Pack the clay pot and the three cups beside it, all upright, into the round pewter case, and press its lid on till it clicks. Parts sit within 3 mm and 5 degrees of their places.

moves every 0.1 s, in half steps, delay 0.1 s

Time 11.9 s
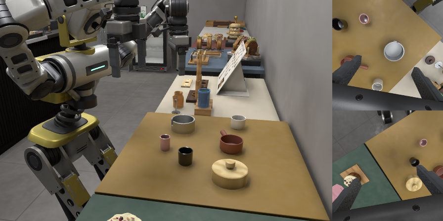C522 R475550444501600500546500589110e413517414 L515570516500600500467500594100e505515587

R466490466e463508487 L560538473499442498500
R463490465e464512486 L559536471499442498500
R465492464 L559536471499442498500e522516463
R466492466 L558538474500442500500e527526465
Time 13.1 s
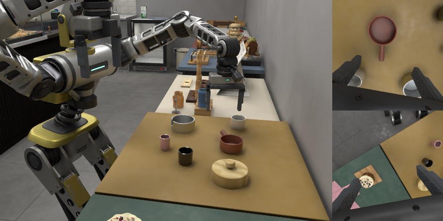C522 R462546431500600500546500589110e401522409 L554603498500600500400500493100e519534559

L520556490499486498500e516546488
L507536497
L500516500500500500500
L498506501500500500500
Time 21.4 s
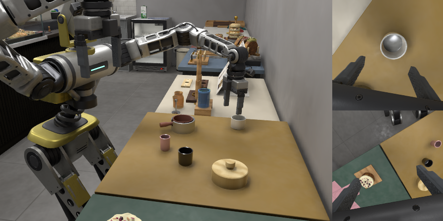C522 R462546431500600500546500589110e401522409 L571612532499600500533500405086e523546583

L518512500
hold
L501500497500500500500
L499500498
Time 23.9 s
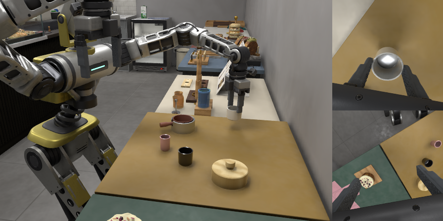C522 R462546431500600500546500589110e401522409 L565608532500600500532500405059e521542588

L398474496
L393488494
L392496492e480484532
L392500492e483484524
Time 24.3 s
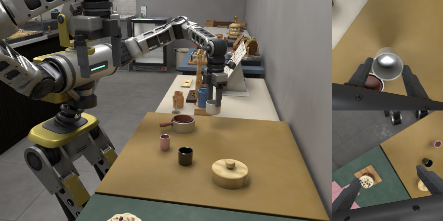C522 R462546431500600500546500589110e401522409 L542605530501600500532500405059e516538597

L395504495e487490520
L403506496e492492511
L422510495e495494504
L447512497
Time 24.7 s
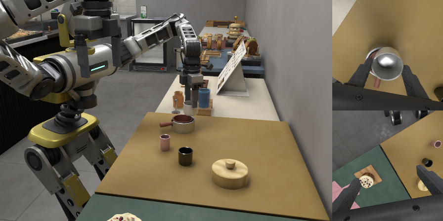C522 R462546431500600500546500589110e401522409 L522606530501600500532500405059e514536600

L471510496
L490504498
hold
L500500500
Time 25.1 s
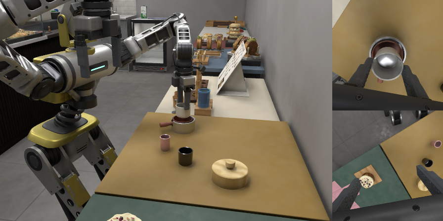C522 R462546431500600500546500589110e401522409 L518607529500600500532500405059e514536599

hold
L500504500
L500510500
L500522500
L502534499
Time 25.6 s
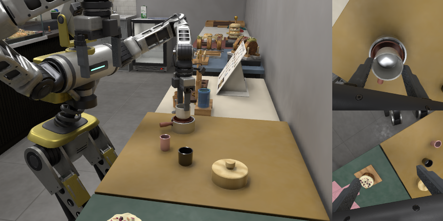C522 R462546431500600500546500589110e401522409 L518610529500600500532500405059e514537599

L500538500
L500538500
L500532500e509520496
L500522500e507520501
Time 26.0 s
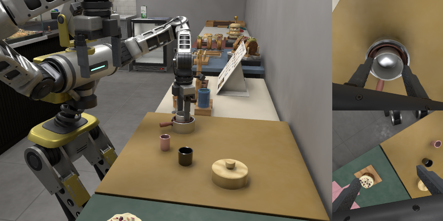C522 R462546431500600500546500589110e401522409 L518618529500600500532500405059e517540598

L500512500500500500514e505516502
hold
hold
hold
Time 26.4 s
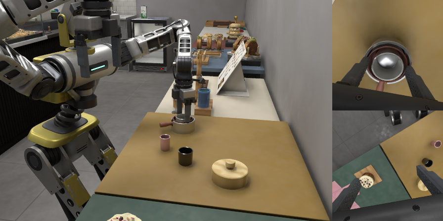C522 R462546431500600500546500589110e401522409 L518620529500600500532500405073e517543598

L500500500
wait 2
L501484497
L499466489
L500460462
L499466434
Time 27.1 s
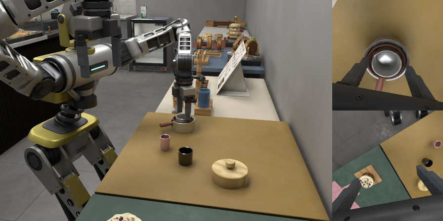C522 R462546431500600500546500589110e401522409 L518615527500600500533500405073e518540595

L498476414
L498486403
L498494399
L498498399e502492399
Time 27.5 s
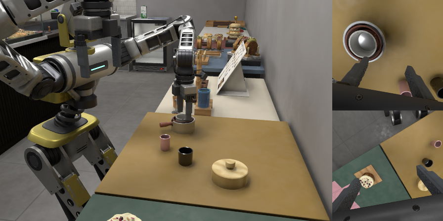C522 R462546431500600500546500589110e401522409 L518610508500600500532500405073e521537574

L498498399
L498498399
L499502401
L499504401
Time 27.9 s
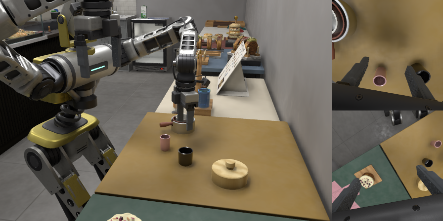C522 R462546431500600500546500589110e401522409 L517610485500600501532501405073e519538552

L498508408
L498512423
L501514446
L502514468
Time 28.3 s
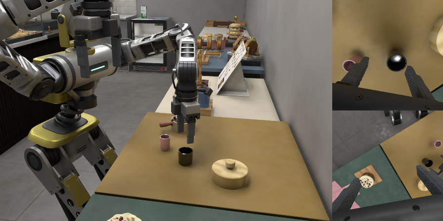C522 R462546431500600500546500589110e401522409 L516612467500600501532501405073e515543536

L502510486
hold
hold
hold
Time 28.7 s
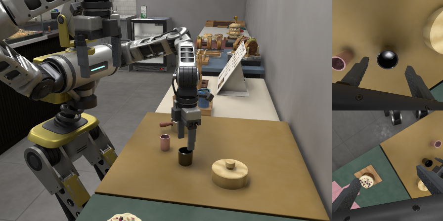C522 R462546431500600500546500589110e401522409 L517613464500600500532500405073e514544534

hold
L500518500500500500494
L500536500
L500538500
L501528502
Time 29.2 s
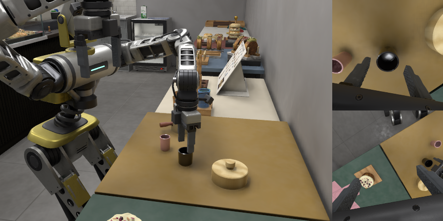C522 R462546431500600500546500589110e401522409 L517618464500600500532500405067e515547534

L500516500
hold
hold
hold
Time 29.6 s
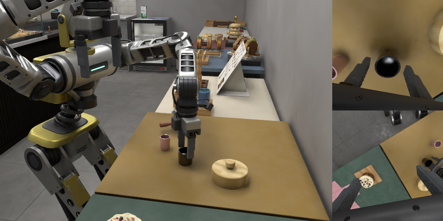C522 R462546431500600500546500589110e401522409 L517621464500600500532500405067e515548533

L500498500499500498460
L500498500500500500460
L501500502500500500460
L500502500500500500490
L500490500500500500490
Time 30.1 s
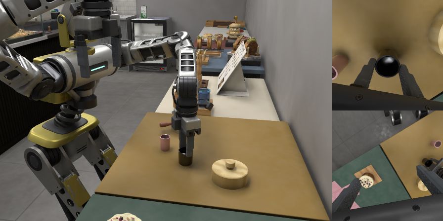C522 R462546431500600500546500589110e401522409 L517621464500600500532500405047e515548534

L499470503500500500490
L501446515
L500428536
L501428562
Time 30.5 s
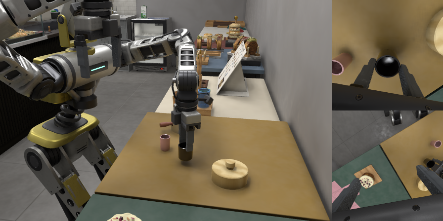C522 R462546431500600500546500589110e401522409 L517613466500600500532500405047e516541539

L501446584
L502468597
L503482603
L502492606e507482601
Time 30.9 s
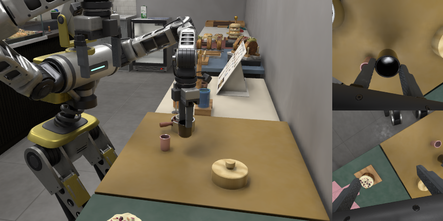C522 R462546431500600500546500589110e401522409 L517602485501600499532499405047e519534559

L500500606
L501502606
L501502608
L501504604
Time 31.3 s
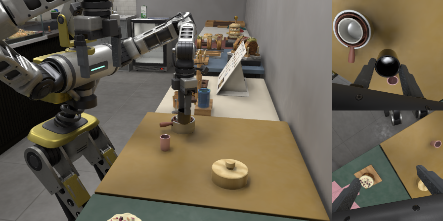C522 R462546431500600500546500589110e401522409 L518602508501600499532499405047e519534583

L502508595
L503510574
L501512548
L500510527
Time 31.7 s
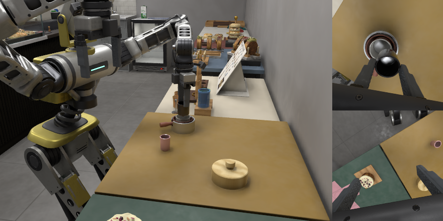C522 R462546431500600500546500589110e401522409 L518603527500600499532499405047e515538599

hold
hold
hold
L501506502
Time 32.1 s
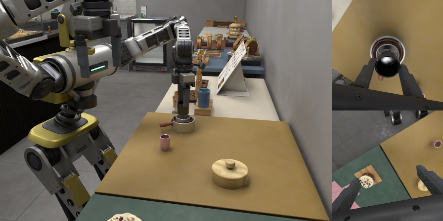C522 R462546431500600500546500589110e401522409 L518604529500600500532500405047e515539600

L500516504
L499530503
L500540500e506508495
L500542500e506508495
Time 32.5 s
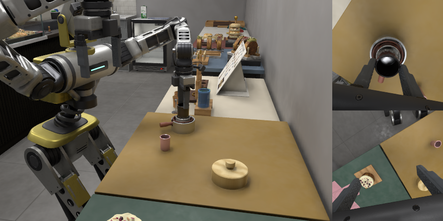C522 R462546431500600500546500589110e401522409 L518609529500600500532500405047e516541600

L500540500e506512495
L500530500
L500520500500500500514
hold
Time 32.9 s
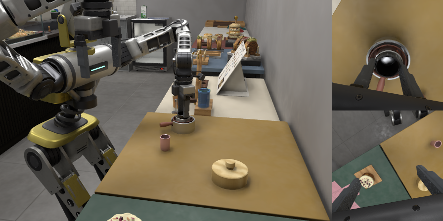C522 R462546431500600500546500589110e401522409 L518617529500600500532500405049e517543599

hold
hold
hold
hold
L499484498
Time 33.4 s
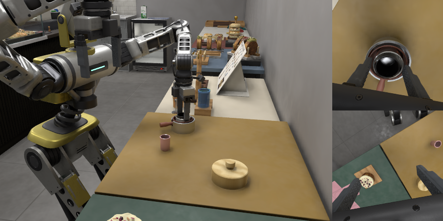C522 R462546431500600500546500589110e401522409 L518618529500600500532500405061e517543599

L497466488500500500503
L484462459
L471470432
L466482421
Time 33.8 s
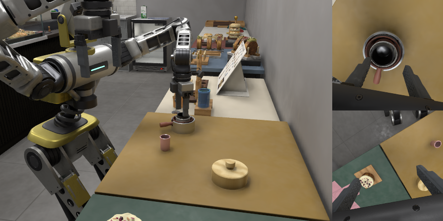C522 R462546431500600500546500589110e401522409 L515610521501600500532500405064e518539591

L467490423e512476414
L475496439e506482430
L481500451e503490447
L478502446
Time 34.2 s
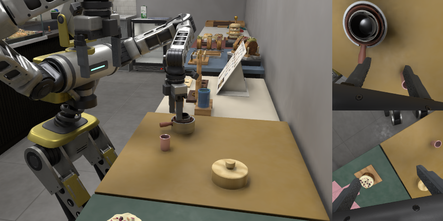C522 R462546431500600500546500589110e401522409 L509609507500600500532500405064e520535575

L471502432
L467506423
L469510422
L477514442
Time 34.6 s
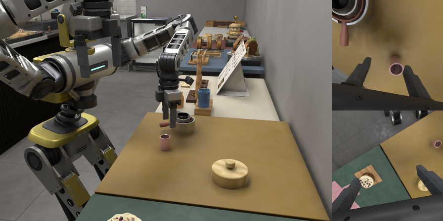C522 R462546431500600500546500589110e401522409 L502610491500600500532500405064e519535558

L486516467
L496510487
hold
L500500500
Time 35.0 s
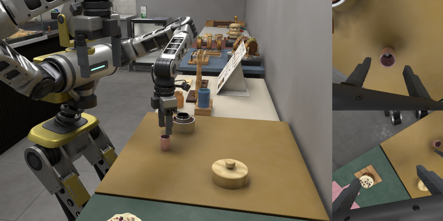C522 R462546431500600500546500589110e401522409 L500613486500600500532500405064e519536553

hold
L500502500500500500491
L500510500
L500520500
L502528499
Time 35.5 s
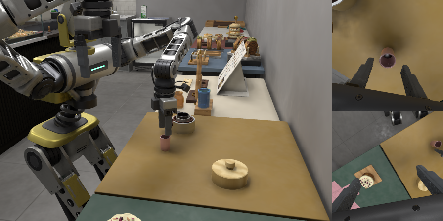C522 R462546431500600500546500589110e401522409 L500615486500600500532500405055e519537552

L503530501
L501524502
L498516501
hold
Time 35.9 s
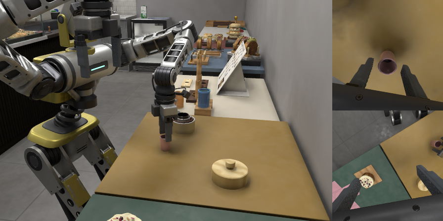C522 R462546431500600500546500589110e401522409 L500620486500600500533500405055e520540551

L500502500
hold
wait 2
L500502500500500500460
L500502500500500500460
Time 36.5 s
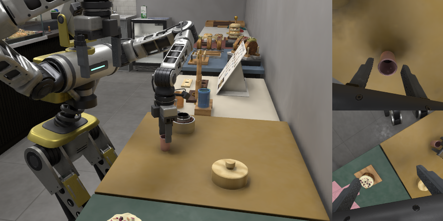C522 R462546431500600500546500589110e401522409 L500620486500600500532500405036e520540551

L500500500500500500464
hold
L500498500
L500482500
L502462504
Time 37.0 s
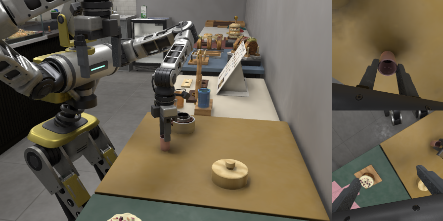C522 R462546431500600500546500589110e401522409 L500619486500600500532500405035e520539551

L507438514
L512422530
L520428550
L527446569e495474582
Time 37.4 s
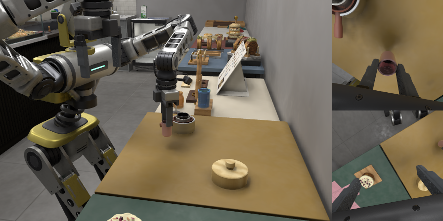C522 R462546431500600500546500589110e401522409 L503604493500600500533500405035e519533562

L533466582
L536482589
L537494591
L537502591
